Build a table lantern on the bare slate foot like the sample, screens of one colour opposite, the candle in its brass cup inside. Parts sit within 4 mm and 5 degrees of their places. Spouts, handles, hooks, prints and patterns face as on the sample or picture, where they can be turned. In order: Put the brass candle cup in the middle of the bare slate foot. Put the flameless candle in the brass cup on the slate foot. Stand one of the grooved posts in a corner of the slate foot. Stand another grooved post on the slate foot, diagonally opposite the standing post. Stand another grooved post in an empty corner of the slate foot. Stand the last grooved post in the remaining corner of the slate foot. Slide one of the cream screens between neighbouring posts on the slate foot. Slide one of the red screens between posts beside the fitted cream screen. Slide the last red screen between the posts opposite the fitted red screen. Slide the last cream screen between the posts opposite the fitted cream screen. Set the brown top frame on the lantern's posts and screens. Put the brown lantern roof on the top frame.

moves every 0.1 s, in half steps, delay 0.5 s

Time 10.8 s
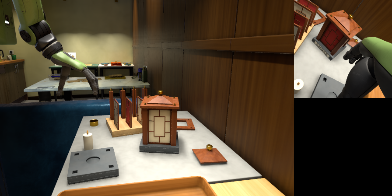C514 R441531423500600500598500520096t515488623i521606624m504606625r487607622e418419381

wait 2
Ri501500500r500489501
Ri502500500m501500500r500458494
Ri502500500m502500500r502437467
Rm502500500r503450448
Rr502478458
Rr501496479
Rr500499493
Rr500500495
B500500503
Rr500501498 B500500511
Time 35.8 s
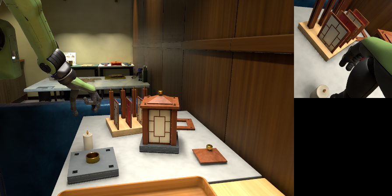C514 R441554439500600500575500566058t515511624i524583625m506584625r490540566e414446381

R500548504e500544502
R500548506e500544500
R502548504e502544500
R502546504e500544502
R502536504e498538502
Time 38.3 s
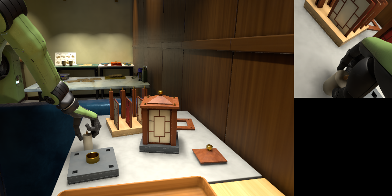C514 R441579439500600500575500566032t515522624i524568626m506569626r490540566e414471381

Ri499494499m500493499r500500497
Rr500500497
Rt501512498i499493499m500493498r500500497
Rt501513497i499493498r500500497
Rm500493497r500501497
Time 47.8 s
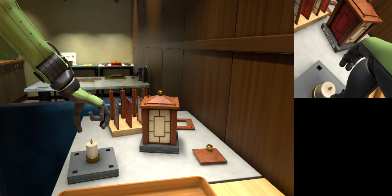C514 R456554407499600500586501550058t515510624i524583625m507584625r490540566e405446361

R496456498e502456502
R496466498e504460504
R498482498e504478502
hold
hold
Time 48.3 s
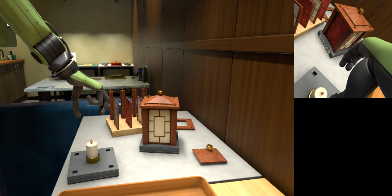C514 R456541407499600500586501550058t515510624i524583625m507584625r490540566e405434361

hold
hold
hold
R500498502 B500500507
B500500519
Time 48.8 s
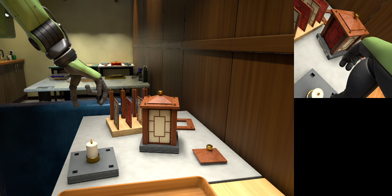C514 R455536406498600499586502550058t515510624i524583625m507584625r490540566e406428362

B500500534
R502500504 B500500545
B500500555
B500500564
R500498502 B500500571
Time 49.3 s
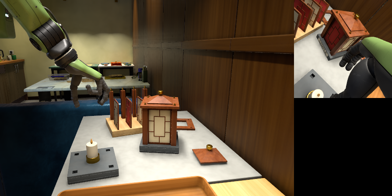C514 R456536409498600499585502552058t515510624i524583625m507584625r490540566e408428364

B500500575
B500500577
B500500577
B500500575
B500500570
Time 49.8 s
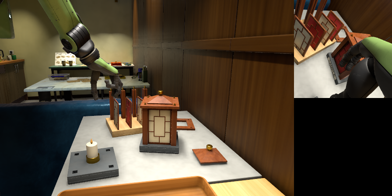C514 R465536437498600499572502569058t515510624i524583625m507584625r490540566e428428383

B500500563
B500500554
B500500544
R500500498 B500500532
B500500518
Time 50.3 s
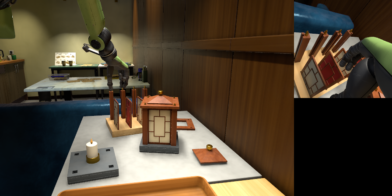C514 R468536477499600498551502586058t515510624i524583625m507584625r490540566e447428414

hold
R500500498
R500500498
hold
hold
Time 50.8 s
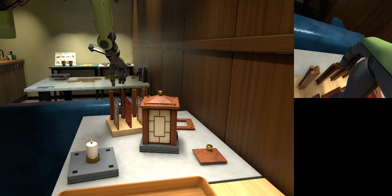C514 R465536497499600498537502593058t515510624i524583625m507584625r490540566e454428432

R510494507500506502500t500502500i500498500m499498500
R519488511502512504500t500511500i500495500m499490500
R529482518504518506500i500495500m500490500
R536476525506524506500t500504500i500495500m500495500
R544472529505528508500t500503500i500495500m500497500
